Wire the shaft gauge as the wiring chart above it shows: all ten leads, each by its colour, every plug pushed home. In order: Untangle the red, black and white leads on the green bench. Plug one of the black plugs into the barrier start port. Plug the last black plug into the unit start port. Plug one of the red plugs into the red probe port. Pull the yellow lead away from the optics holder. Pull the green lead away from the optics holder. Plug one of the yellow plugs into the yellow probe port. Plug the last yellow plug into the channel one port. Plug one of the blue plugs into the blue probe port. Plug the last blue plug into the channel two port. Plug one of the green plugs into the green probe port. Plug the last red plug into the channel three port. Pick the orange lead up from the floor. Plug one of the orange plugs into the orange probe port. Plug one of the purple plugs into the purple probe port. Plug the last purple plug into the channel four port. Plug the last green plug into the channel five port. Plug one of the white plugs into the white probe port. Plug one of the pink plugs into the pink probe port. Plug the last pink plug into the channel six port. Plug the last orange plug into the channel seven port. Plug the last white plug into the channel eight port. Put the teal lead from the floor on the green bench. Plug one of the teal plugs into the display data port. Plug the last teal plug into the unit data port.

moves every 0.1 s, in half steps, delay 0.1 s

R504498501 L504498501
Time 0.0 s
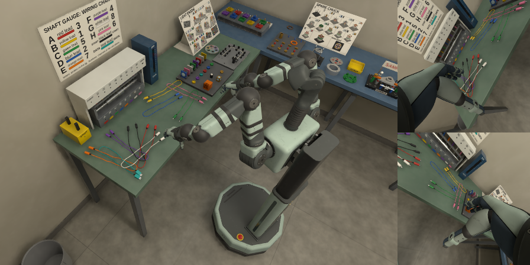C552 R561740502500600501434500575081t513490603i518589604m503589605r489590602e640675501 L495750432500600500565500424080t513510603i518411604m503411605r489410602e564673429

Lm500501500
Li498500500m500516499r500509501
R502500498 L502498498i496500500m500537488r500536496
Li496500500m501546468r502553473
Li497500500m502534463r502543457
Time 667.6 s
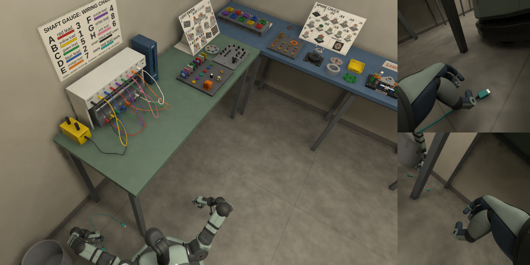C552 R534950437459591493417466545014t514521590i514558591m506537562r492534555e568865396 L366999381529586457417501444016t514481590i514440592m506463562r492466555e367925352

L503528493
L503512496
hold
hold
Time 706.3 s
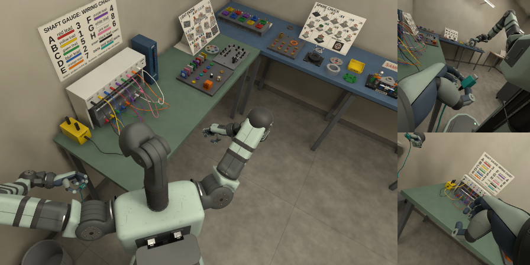C552 R534750437458591493417466545014t514521590i514558591m506537562r492534555e568665396 L407750366580534451448500415007t515475590i516449592m506462553r492464547e367685320

L503442507498504498500e509482496
R503498496 L504428509i501508496e506484491
L504420511499504496500t500491496i501510495e505492485
L502418511499506496500t501489495i502511494e501502484
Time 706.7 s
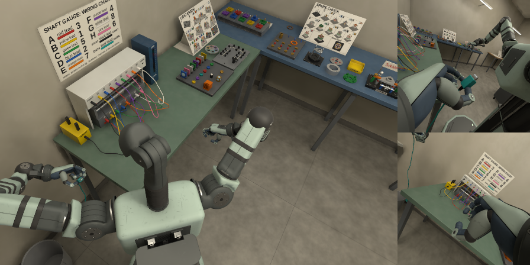C552 R534750437458591493417466545014t514521590i514558591m506537562r492534555e568665396 L407737368579533449446500416007t515475590i515449592m506462553r492464547e369682319

L502418511497506495500t501488494i503512493e496510491
L502418511497504495500t501486493i503514492e495514495
L504418509497504495500t501485493i499515491e489522496
L504416509497506495500e483536495
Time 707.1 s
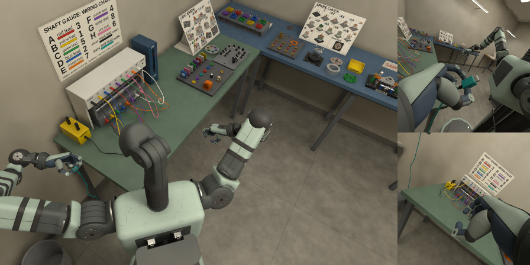C552 R534750437458591493417466545014t514521590i514558591m506537562r492534555e568665396 L408718371578530445442500418006t514475590i516449592m506462553r492464547e369683316

L504418509497506495500t503485493i502515491e478550496
L504420511497504495500e476558495
L504422509497504495500e479560502
L504426509496504497500e481558504
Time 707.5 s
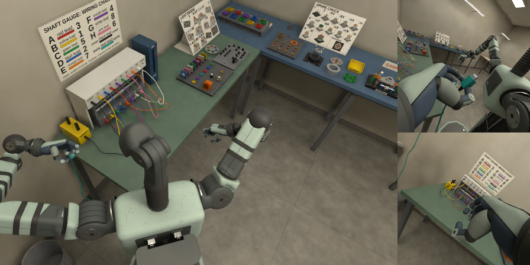C552 R534750437458591493417466545014t514521590i514558591m506537562r492534555e568665396 L408704373577527442440500420006t516475591i515450592m506462553r492464547e366691315

L503434507496504497500e486552509
L503440505i503514492e490540510
L503444505498502498500t501490495i502510494e493530515
L506446503500504498500t500493497i501507497e494524519
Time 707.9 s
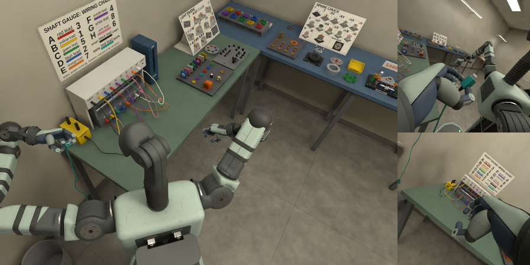C552 R534750437458591493417466545014t514521590i514558591m506537562r492534555e568665396 L408690376576524439437499422006t516475591i515450592m506462553r492464547e362703317

L504446503
L504448503500502498500
L505442505498502498500
L505430507498504498500
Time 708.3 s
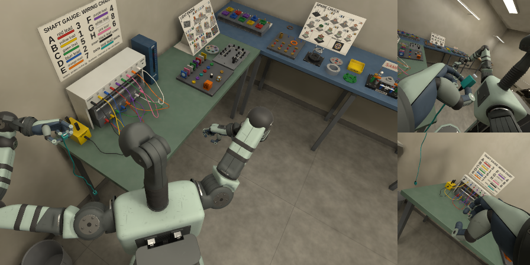C552 R534750437458591493417466545014t514521590i514558591m506537562r492534555e568664396 L408679377575523437436499423007t515475591i515450592m506462553r492464547e361705322

L504420509499506496500
L504418509499506496500i501508496
L504418509498504498500t500491496i502509495
L505418507498504498500t500489495i502511494
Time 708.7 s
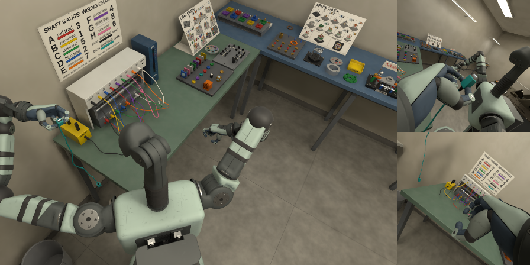C552 R534750437458591493417466545014t514521590i514558591m506537562r492534555e568664396 L409665379573520435433500425007t515475591i515450592m506462553r492464547e362705332

L505424505498504498500
L505438505498504498500
L504456503498502498500
Lt500493497i501507496
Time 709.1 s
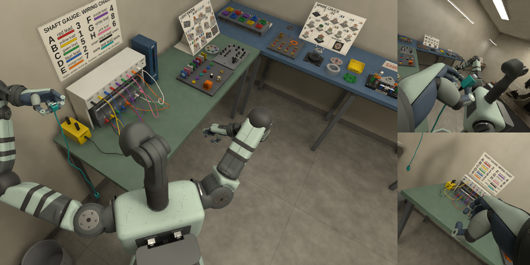C552 R534750437458591493418466545014t514521590i514558591m506537562r492534555e568664396 L409650381571519432431500427007t515475591i515450592m506462553r492464547e365699342

L501494496
hold
hold
hold
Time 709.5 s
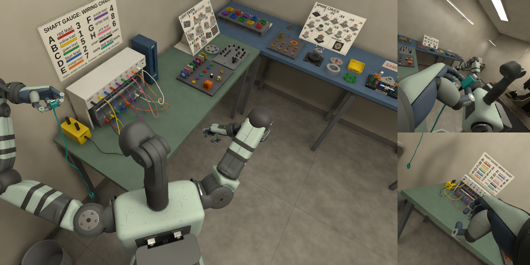C552 R534750437458591493417466545014t514521590i514558591m506537562r492534555e568664396 L409649381572518432431500427007t515475591i515449592m506462553r492464547e366698343

hold
L503500496
hold
L503500496
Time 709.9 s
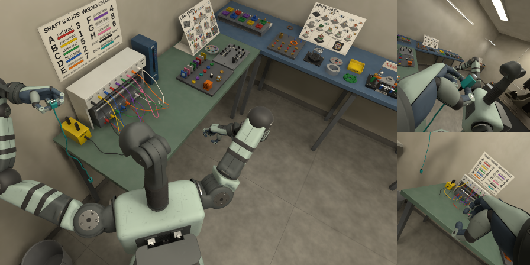C552 R534750437458591493417466545014t514521590i514558591m506537562r492534555e568664396 L409649381572518432431500427007t515475591i515449592m506462553r492464547e366698343

hold
hold
hold
hold
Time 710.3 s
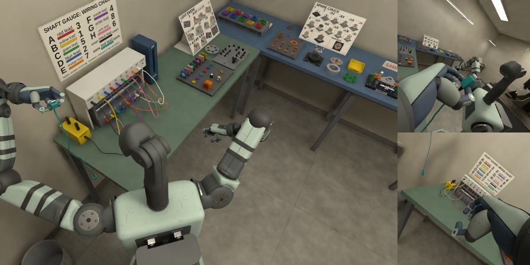C552 R534750437458591493417466545014t514521590i514558591m506537562r492534555e568664396 L409649381572518432431500427007t515475591i515449592m506462553r492464547e366698343

hold
hold
hold
hold
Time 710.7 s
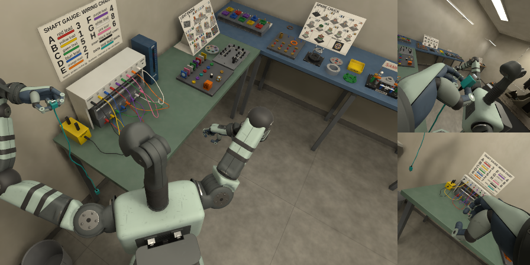C552 R534750437458591493417466545014t514521590i514558591m506537562r492534555e568664396 L409649381572518432431500427007t515475591i515449592m506462553r492464547e366698343

hold
hold
hold
hold
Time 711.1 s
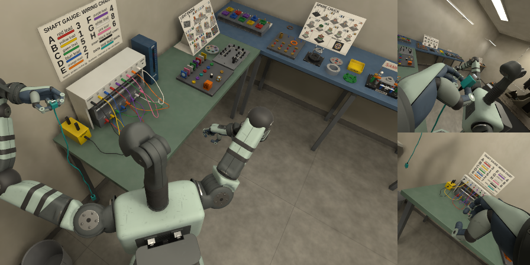C552 R534750437458591493417466545014t514521590i514558591m506537562r492534555e568664396 L409649381572518432431500427007t515475591i515449592m506462553r492464547e366698343

hold
hold
hold
hold
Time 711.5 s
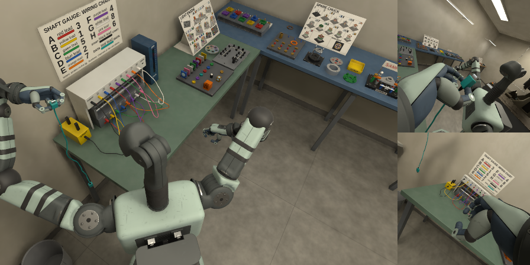C552 R534750437458591493417466545014t514521590i514558591m506537562r492534555e568664396 L409649381572518432431500427007t515475591i515449592m506462553r492464547e366698343

hold
hold
hold
hold
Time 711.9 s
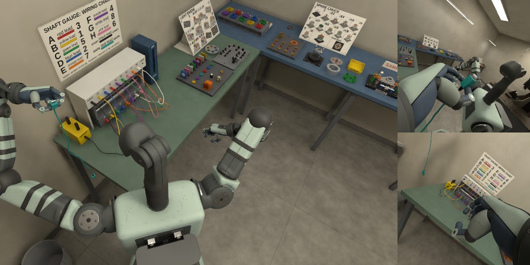C552 R534750437458591493417466545014t514521590i514558591m506537562r492534555e568664396 L409649381572518432431500427007t515475591i515449592m506462553r492464547e366698343

hold
hold
hold
hold
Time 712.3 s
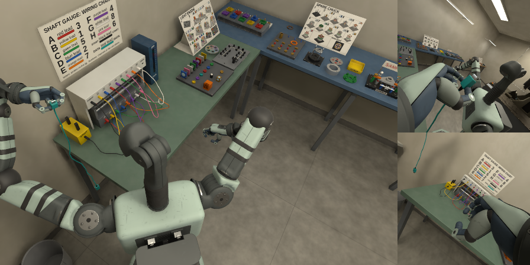C552 R534750437458591493417466545014t514521590i514558591m506537562r492534555e568664396 L409649381572518432431500427007t515475591i515449592m506462553r492464547e366698343

hold
hold
hold
hold
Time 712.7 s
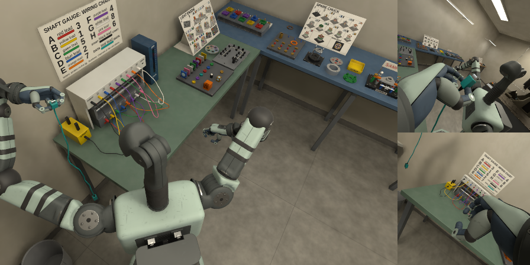C552 R534750437458591493417466545014t514521590i514558591m506537562r492534555e568664396 L409649381572518432431500427007t515475591i515449592m506462553r492464547e366698343

hold
hold
hold
hold
